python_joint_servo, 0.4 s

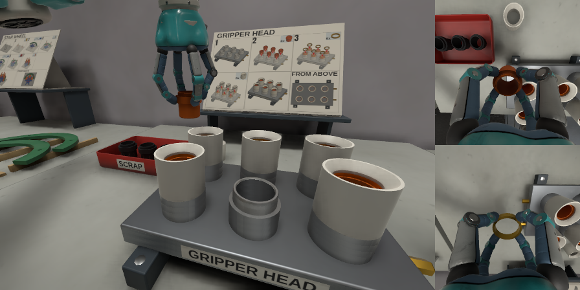R joints 89 44 -63 112 98 -97 24, 384 -100 181, 1 0 -100, 45 89 1, 43, tips 0 -28 123, 27 0 123, 0 28 122, -29 0 122. L joints 76 73 -53 125 -88 100 41, 401 284 192, 15 9 -98, 88 -46 10, 43, tips 0 28 123, 28 0 122, 0 -28 123, -28 0 123. Torso joints 406. Base. Head 34 21. Camera 154 52 218, 78 52 -35, 56 -83 0
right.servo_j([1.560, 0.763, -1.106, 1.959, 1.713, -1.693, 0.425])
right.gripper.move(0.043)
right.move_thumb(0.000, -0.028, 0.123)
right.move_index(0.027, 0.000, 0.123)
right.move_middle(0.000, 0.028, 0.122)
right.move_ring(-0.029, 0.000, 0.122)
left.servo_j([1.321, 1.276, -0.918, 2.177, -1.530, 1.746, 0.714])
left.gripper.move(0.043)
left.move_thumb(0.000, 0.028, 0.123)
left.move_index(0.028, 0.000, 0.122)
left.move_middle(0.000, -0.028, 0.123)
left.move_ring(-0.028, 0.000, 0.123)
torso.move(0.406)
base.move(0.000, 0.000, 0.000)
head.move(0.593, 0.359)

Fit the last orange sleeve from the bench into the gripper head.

right.servo_j([1.561, 0.764, -1.104, 1.959, 1.715, -1.694, 0.425])
right.gripper.move(0.028)
right.move_thumb(-0.001, -0.013, 0.117)
right.move_index(0.008, 0.003, 0.115)
right.move_middle(-0.006, 0.004, 0.111)
right.move_ring(-0.004, 0.003, 0.111)
left.servo_j([1.608, 1.090, -1.044, 2.247, -1.369, 1.752, 1.048])
left.gripper.move(0.028)
left.move_thumb(0.000, 0.012, 0.116)
left.move_index(0.006, 0.000, 0.113)
left.move_middle(0.000, -0.005, 0.112)
left.move_ring(-0.004, 0.000, 0.113)
